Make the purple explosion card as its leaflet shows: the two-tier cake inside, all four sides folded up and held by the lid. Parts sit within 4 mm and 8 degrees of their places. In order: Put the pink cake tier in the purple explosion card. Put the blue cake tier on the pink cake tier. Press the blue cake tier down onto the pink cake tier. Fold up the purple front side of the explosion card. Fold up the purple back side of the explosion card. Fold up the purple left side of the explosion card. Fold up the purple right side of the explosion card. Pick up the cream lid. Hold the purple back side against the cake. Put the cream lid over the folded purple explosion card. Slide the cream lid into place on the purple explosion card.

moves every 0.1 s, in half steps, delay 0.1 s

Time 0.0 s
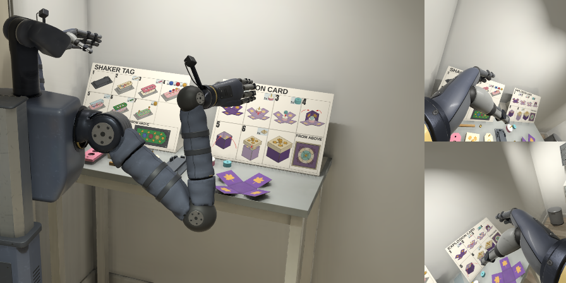C521 R520631705509533594596472500096t515488623i521606624m504606625r487607622l472604602e500700638 L404624799595530496490517402096t515512623i521394624m504394625r487393622l472396602e363690748

hold
B500500498
B500500494
B500500487
B500500480
B500500473
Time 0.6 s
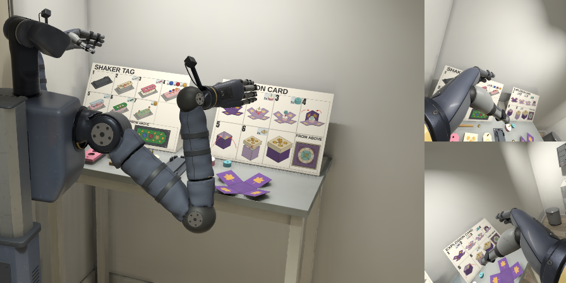C521 R521631702512533594596472498096t515488623i521606624m504606625r487607622l472604602e500700636 L408624798595530494488517402096t515512623i521394624m504394625r487393622l472396602e364690748

R502500498 B500500467
B500500460
R500500498 L502500498 B500500455
B500500450
R500500498 B500500445
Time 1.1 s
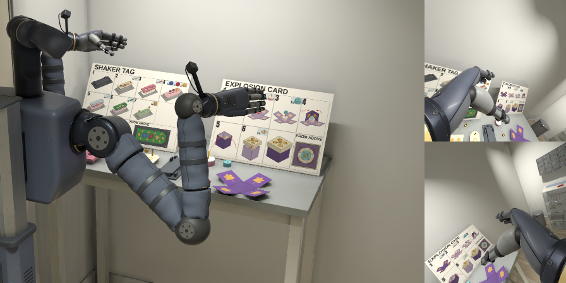C521 R527631678526533591594472482096t515488623i521606624m504606625r487607622l472604602e495700616 L431624792593530478472517405096t515512623i521394624m504394625r487393622l472396602e380690749

B500500439
B500500434
R500500498 L502498500 B500500430
B500500427
B500500424
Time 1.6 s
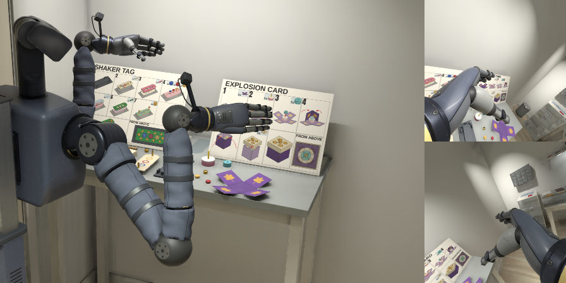C521 R528631641548533582587472460096t515488623i521606624m504606625r487607622l472604602e482700588 L463624775585530456450517415096t515512623i521394624m504394625r487393622l472396602e403689746

B500500421
B500500418
B500500416
R498498498 B500500414
B500500413
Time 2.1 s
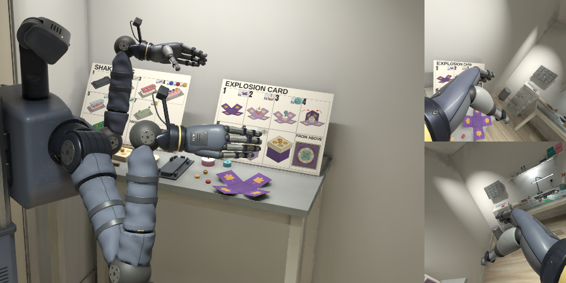C521 R517631596570533563571472435096t515488623i521606624m504606625r487607622l472604602e457700560 L495624744568530433427517434096t515512623i521394624m504394625r487393622l472396602e430689734

L498500498 B500500413
B500500413
B500500414
B500500415
L500500502 B500500417
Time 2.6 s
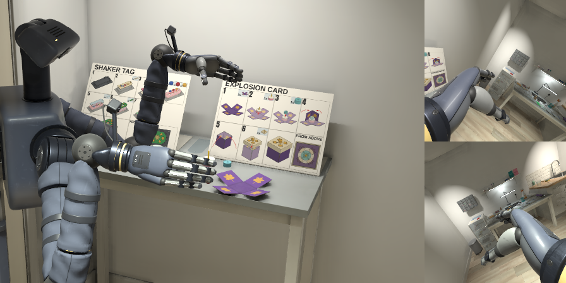C521 R491631555587533538547472416096t515488623i521606624m504606625r487607622l472604602e423700541 L517624702543530415410517461096t515512623i521394624m504394625r487393622l472396602e452690714

R500500502 B500500419
B500500422
B500500425
B500500429
B500500433
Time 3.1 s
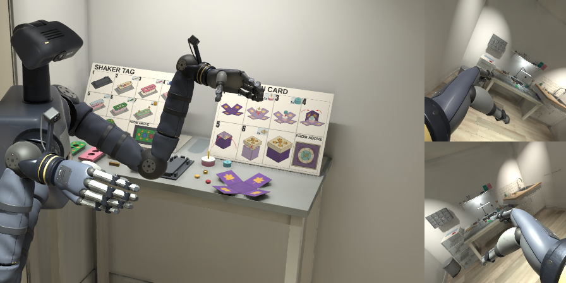C521 R462631530593533514524472407096t515488623i521606624m504606625r487607622l472604602e395700533 L524624665519530407403517485096t515512623i521394624m504394625r487393622l472396602e463690695

B500500437
B500500442
B500500447
L500500504 B500500453
R502500502 B500500459
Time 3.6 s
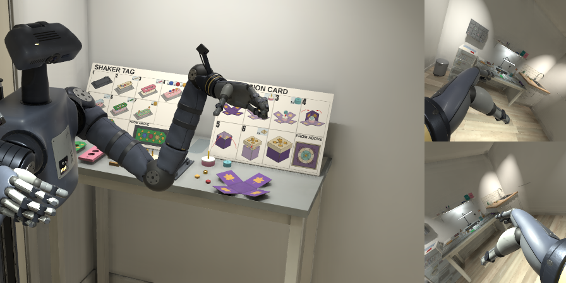C521 R432631515594533494503472404096t515488623i521606624m504606625r487607622l472604602e367700533 L523624633499530405402517507096t515512623i521394624m504394625r487393622l472396602e470690675

B500500465
B500500471
B500500477
L500500502 B500500484
R502498502 L500500504 B500500490
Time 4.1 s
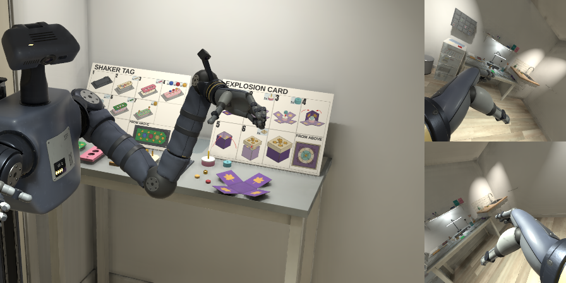C521 R415631509593533483492472404096t515488623i521606624m504606625r487607622l472604602e350700536 L519624617487530405403517518096t515512623i521394624m504394625r487393622l472396602e472690663

B502500496
B509500500
B521500501
B535500501
B547500501
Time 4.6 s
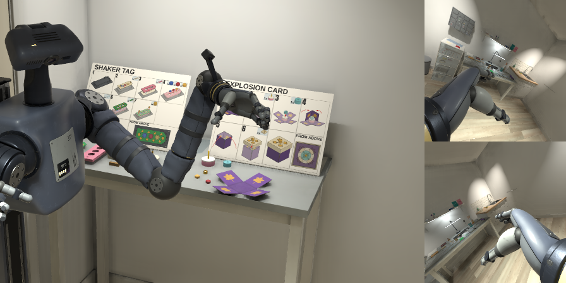C521 R419631508593532482491472404096t515488623i521606624m504606625r487607622l472604602e353700535 L524624615487530405403518519096t515512623i521394624m504394625r487393622l472396602e476690661

B556500501
R506502500 B561500500
B563500500
B562500501
B559500501
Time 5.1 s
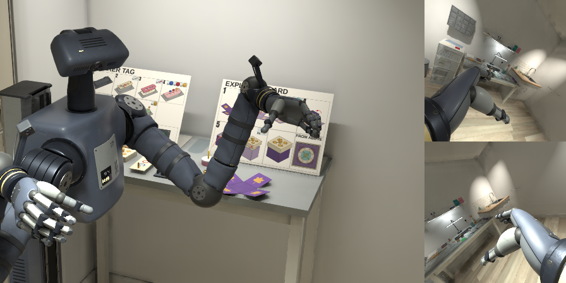C521 R454631498593533482491472404096t515488623i521606624m504606625r487607622l472604602e388700524 L558624605487530406403517519096t515512623i521394624m504394625r487393622l472396602e511690651

B552500500
B541500500
B528500500
B515500500
B505500503
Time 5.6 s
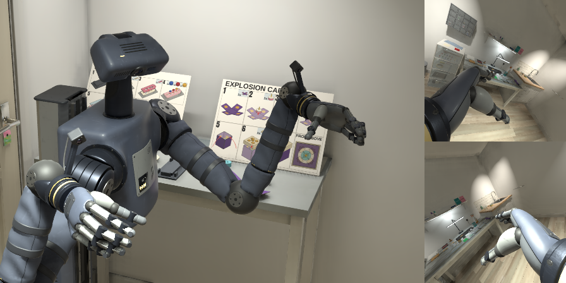C521 R473631492593533482491472404096t515488623i521606624m504606625r487607622l472604602e407700519 L577625599487530406403517519096t515512623i521394624m504394625r487393622l472396602e529690646

B500500510
B499500520
B499500530
R506500502 L504502504 B500500539
B500500548
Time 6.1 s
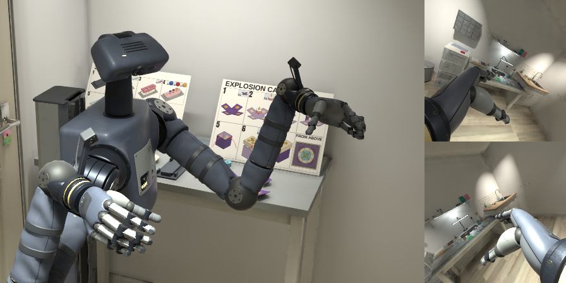C521 R484631496594533490499472404096t515488623i521606624m504606625r487607622l472604602e417700517 L579624611495530405402517511096t515512623i521394624m504394625r487393622l472396602e528690653

B500500556
R500498502 B500500563
B500500569
R502500502 L500500502 B500500574
B500500578
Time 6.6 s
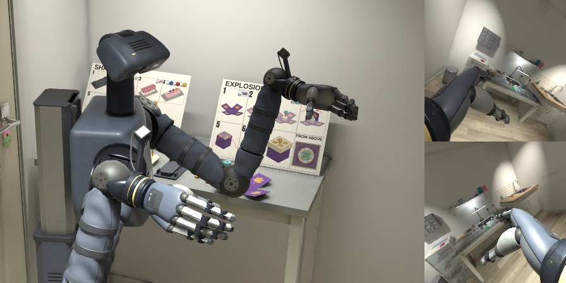C521 R517631512594533513522472406096t515488623i521606624m504606625r487607622l472604602e446700516 L581624646518530406402517487096t515512623i521394624m504394625r487393622l472396602e522690675

B500500581
L500500502 B500500582
B500500582
B500500581
L498498500 B500500580
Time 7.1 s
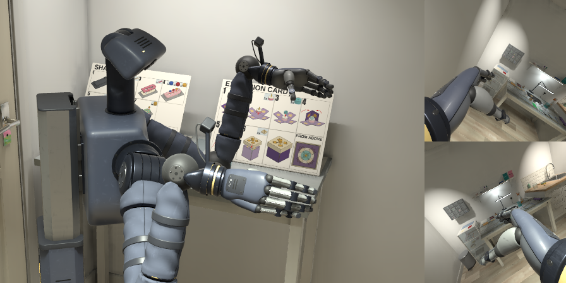C521 R551631542586533540549472417096t515488623i521606624m504606625r487607622l472604602e482700524 L572624690545530416411517459096t515512623i521394624m504394625r487393622l472396602e507690699

B500500576
B500500571
B500500565
L500500498 B500500558
B500500550
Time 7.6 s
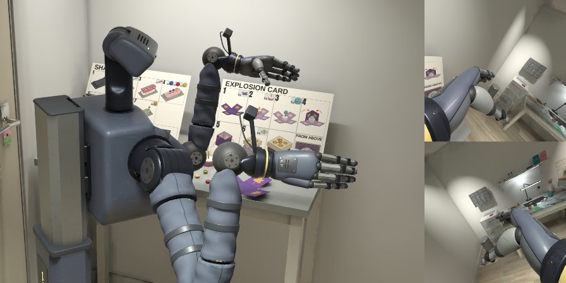C521 R572631575573533560568472432096t515488623i521606624m504606625r487607622l472604602e510700540 L555624723565530430424517437096t515512623i521394624m504394625r487393622l472396602e489690716

B500500542
R498500498 B500500533
R498500496 L502500498 B500500524
B500500513
R500500496 L502500496
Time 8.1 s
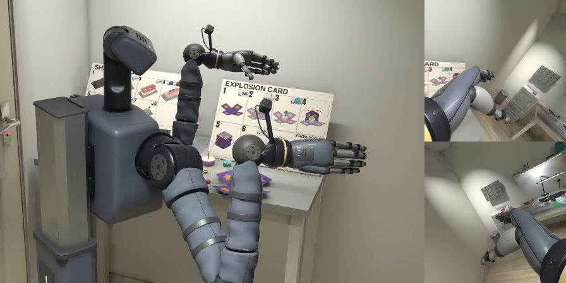C521 R578631590566533568575472440096t515488623i521606624m504606625r487607622l472604602e520700549 L545624735572530438432517429096t515512623i521394624m504394625r487393622l472396602e481690721

hold
hold
hold
hold
hold
Li498500500m500513500r500505501
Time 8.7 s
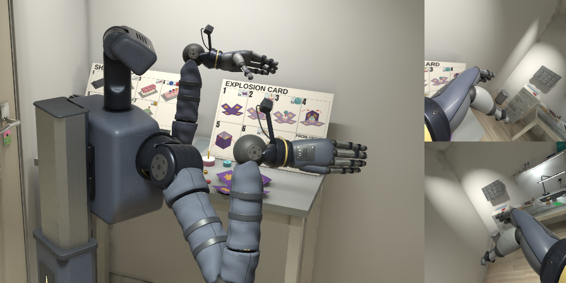C521 R578631589566533568575472440096t515488623i521606624m504606625r487607622l472604602e520700549 L545624735572530438431517429096t515512623i521394624m504394625r487393622l472396602e481690721

Li496500500m500539491r500528499l501515506
Li495500500m501555468r501559478l505546502
Lm502544454r502557452l507562477
Li498500500m502520462r503531449l505544453
Lm501505481r501506469l502515461
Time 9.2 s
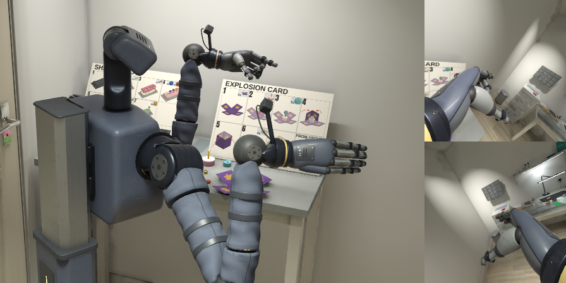C521 R578631589566533568575472440096t515488623i521606624m504606625r487607622l472604602e520700549 L545624735572530438431517429071t515512623i516396624m506456580r490460577l478461580e481690721

Ll500500480
hold
Ll501500498
Ri498500500m500487500r500495501 Ll501500499
Ri496500500m500461491r500472499l501485506
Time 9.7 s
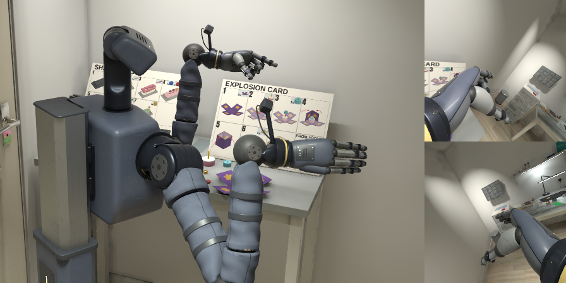C521 R578631589566533568575472440096t515488623i521606624m504603625r487605622l472604602e520700549 L545624735572530438431517429072t515512623i515394624m506457575r490460566l479461560e481690721

Ri495500500m501444468r501441477l505454502
Rm502456454r502443452l507438477
Ri498500500m502480462r504470449l505456453
Rl502485461
Rl501500480
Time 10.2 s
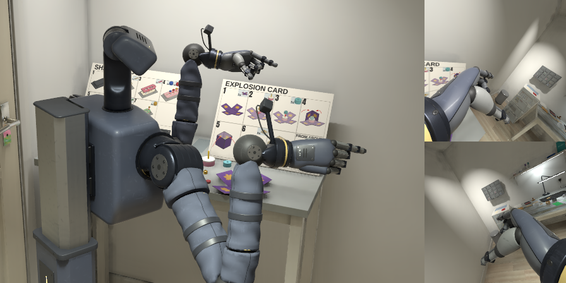C521 R578631589566533568575472440072t515488623i515605624m506544576r490540569l478538566e520700549 L545624735572530438432517429072t515512623i515394624m506457575r490460566l479461560e481690721

Rm500500498
Rr500500499l501500498
R502502502l500500499
R504504506500498502500
R508510510500494504500e506504508
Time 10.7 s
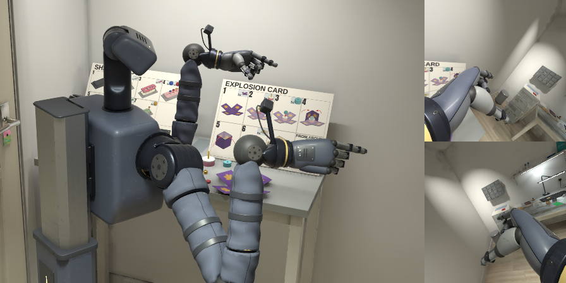C521 R578632590565533568576473441072t515488623i515606624m506544574r490540566l479539560e520700549 L545624735572530438432517429072t515512623i515394624m506457575r490460566l479461560e481690721

R515514513500490506500e511506511
R519518519500488508500e511508513
R523522527498486508500e513508517
R524524533498484508500e515510521
R526528539501482510500e517512523
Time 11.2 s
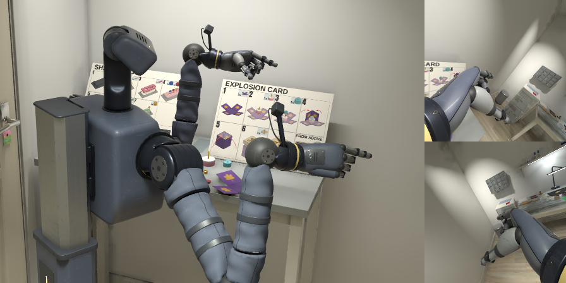C521 R583637596554537575584478450072t515488623i515606624m506544574r490540566l479539560e523703553 L545624735572530438432517429072t515512623i515394624m506457575r490460566l479461560e481690721

R528532547499478510500e519512525
R531534555499476512500e523512529
R531536563499474512500e526510533
R530538573497470510500e528510537
R526538581497468510500e530510541
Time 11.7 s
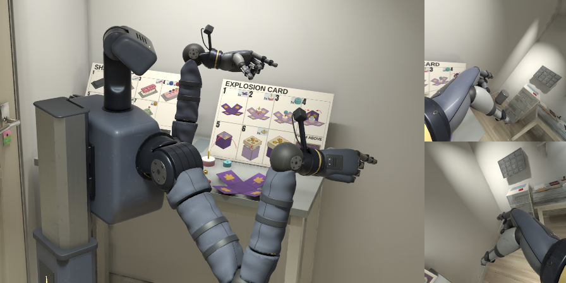C521 R590647612531543585595487472072t515488623i515606624m506544574r490540566l479539560e529706561 L545624735572530438432517429072t515512623i515394624m506457575r490460566l479461560e481690721

R520538589497466510500e530508545
R517538597494462508500e532506546
R511536606492460508500e534502548
R506536614492460506500e535500550
R498534618492460504500e535498552
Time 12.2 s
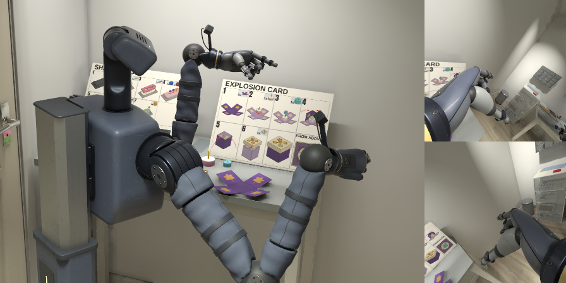C521 R593657639497549587600494507072t515488623i515606624m506544574r490540566l479539560e538706574 L545624735572530438432517429072t515512623i515394624m506457575r490460566l479461560e481690721

R490534621492458502500e535494554
R482532623490458501500e535490556
R472530624488458501500e535486556
R466530620488458499500e535482556
R460530616488458497500e533478556
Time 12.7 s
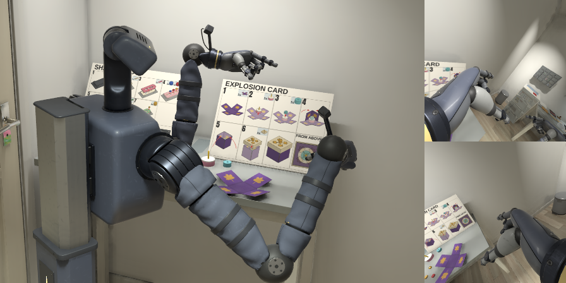C521 R586666671464558573589498545072t515488623i515606624m506544574r490540566l479539560e548703588 L545624735572530438432517429072t515512623i515394624m506457575r490460566l479461560e481690721

R456530612486458495500e531474555
R453530604486460493500e531470553
R451532597484464491500e529470551
R450534587483466489500e526468547
R454536578483466489500e522466545
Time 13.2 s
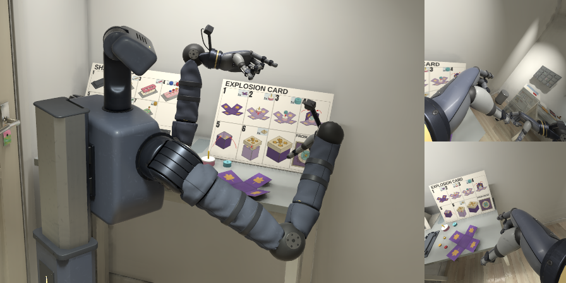C521 R573675697446570547567502574072t515488623i515606624m506544574r490540566l479539560e556695603 L545624735572530438432517429072t515512623i515394624m506457575r490460566l479461560e481690721

R457536568483468489500e520464543
R461536558483472487500e520462539
R464536550483476487500e518462535
R470536542483478487500e516462533
R476534533483480487500e513462529
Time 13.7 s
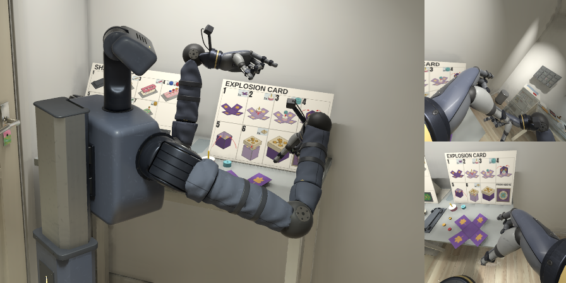C521 R563686712446582520547509588072t515488623i515606624m506544574r490540566l479539560e561685613 L545624735572530438432517429072t515512623i515394624m506457575r490460566l479461560e481690721

R481534527483482489500e511464527
R485530523485484489500e509468524
R491528516487486489500e507472520
R495524512490488491500e507472516
R498520508490492491500e505478514
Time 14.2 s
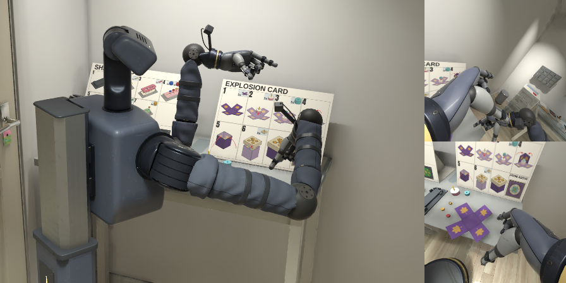C521 R560694716453588501534517592072t515488623i515606624m506544574r490540566l479539560e563677619 L545624735572530438432517429072t515512623i515394624m506457575r490460566l479461560e481690721

R498516506492494492500e503484512
R498512504494494494500e502486510
R500508504496496494500e502486506
R502506502496498496500e500494504
Re500496502
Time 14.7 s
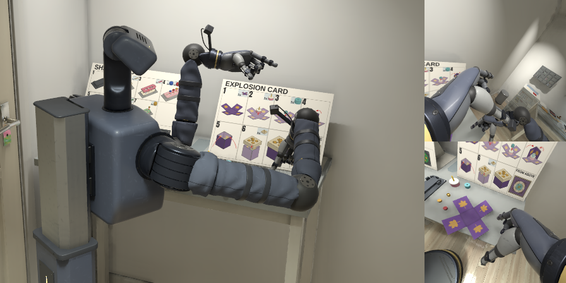C521 R560697717458590494531521593072t515488623i515606624m506544574r490540566l479539560e564673622 L545624735572530438432517429072t515512623i515394624m506457575r490460566l479461560e481690721

hold
hold
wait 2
L500502502502500500500
L498504506504498502500e491504516
L499508512508496504500e484506531
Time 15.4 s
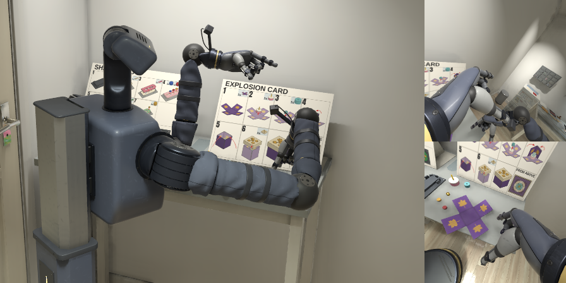C521 R560697717458590494531521593072t515488623i515606624m506544574r490540566l479539560e564673622 L545624735572530438432518429072t515512623i515394624m506457575r490460566l479461560e481690721

L497512520510494503500e476508539
L497518524512494505500e468510548
L495526528514494507500e459512556
L496534532517492511500e451512563
L494542536519492513500e441510569
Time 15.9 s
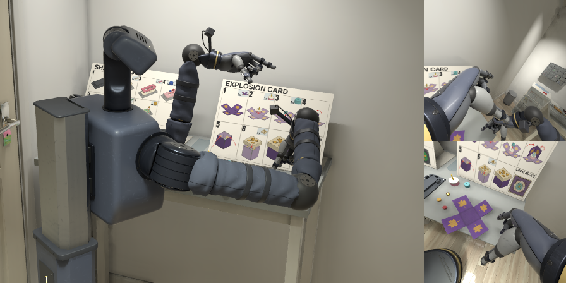C521 R560697717458590494531521593072t515488623i515606624m506544574r490540566l479539560e564673622 L544630741573541446434522428072t515512623i515394624m506457575r490460566l479461560e471693735

L492550540519492515500e432506572
L488558545517492517500e424504572
L484568549517492521500e415500570
L479578553515492523500e407496567
L473586557513490525500e401490563
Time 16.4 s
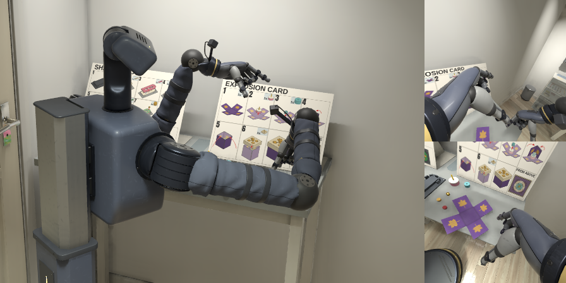C521 R560697717458590494531521593072t515488623i515606624m506544574r490540566l479539560e564673622 L541646754568561460436524427072t515512623i515394624m506457575r490460566l479461560e450693754

L465592562511490525500e399486557
L457594564509490526500e398482549
L449594565507490528500e400476541
L443592563505488528500e404472533
L437586561501488526500e407470527
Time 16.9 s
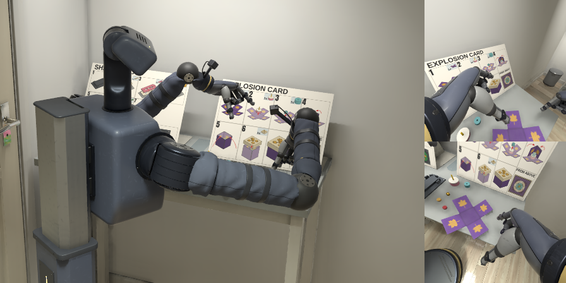C521 R560697717458590494531521593072t515488623i515606624m506544574r490540566l479539560e564673622 L530672771554579472439515422072t515512623i515394624m506457575r490460566l479461560e423688766

L435580557501488524500e415472518
L435570553501488520500e424472512
L438560545499490518500e432474507
L444550537499490516500e444476505
L455540528499492512500e460476504
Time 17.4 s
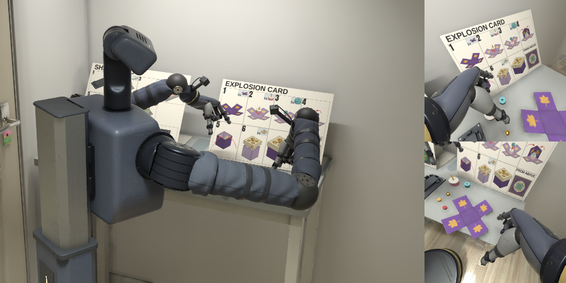C521 R560697717458590494531521593072t515488623i515606624m506544574r490540566l479539560e564673622 L514690784542588477445505417072t515512623i515394624m506457575r490460566l479461560e406682769

L467528520498494508500e470484502
L479516513498496506500e484490501
hold
L498500502
hold
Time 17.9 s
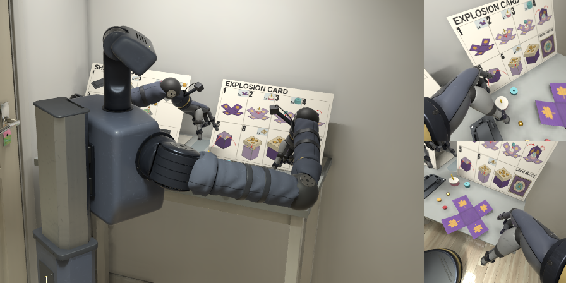C521 R560697717458590494531521593072t515488623i515606624m506544574r490540566l479539560e564673622 L506697789536591478449500414072t515512623i515394624m506457575r490460566l479461560e399678770

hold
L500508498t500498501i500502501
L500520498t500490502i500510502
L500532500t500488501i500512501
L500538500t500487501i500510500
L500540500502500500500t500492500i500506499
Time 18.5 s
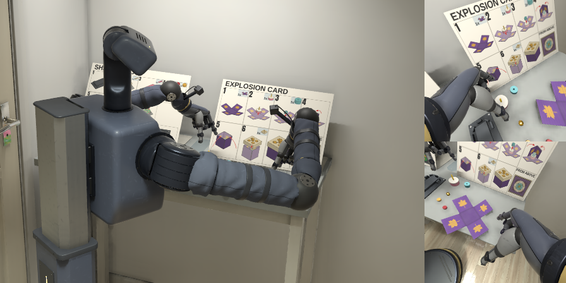C521 R560697717458590494531521593072t515488623i515606624m506544574r490540566l479539560e564673622 L506702789536591478449500414056t515503625i515407627m506457575r490460566l479461560e398680769

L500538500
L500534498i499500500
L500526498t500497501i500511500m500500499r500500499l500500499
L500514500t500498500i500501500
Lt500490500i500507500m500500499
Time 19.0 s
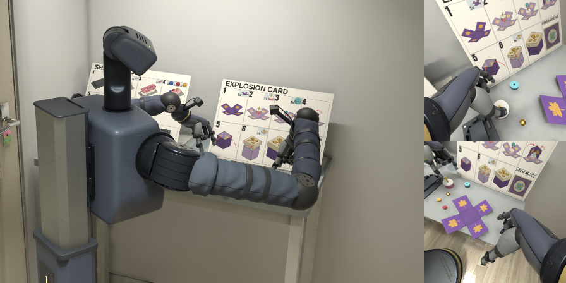C521 R560697717458590494531521593072t515488623i515606624m506544574r490540566l479539560e564673622 L506711789536591479449500414044t515495625i515416626m506456574r490460566l479461560e397683768

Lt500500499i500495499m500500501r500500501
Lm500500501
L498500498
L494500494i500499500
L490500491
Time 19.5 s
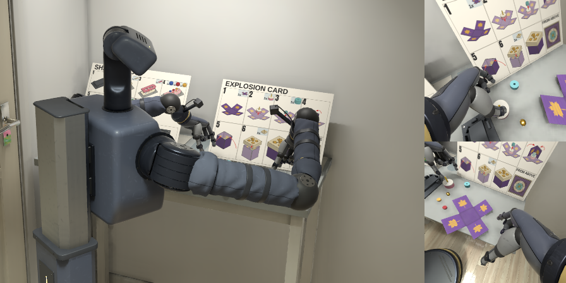C521 R560697717458590494531521593072t515488623i515606624m506544574r490540566l479539560e564673622 L506711789536591479449501414045t515494624i515412625m506457575r490460566l478461559e396683768

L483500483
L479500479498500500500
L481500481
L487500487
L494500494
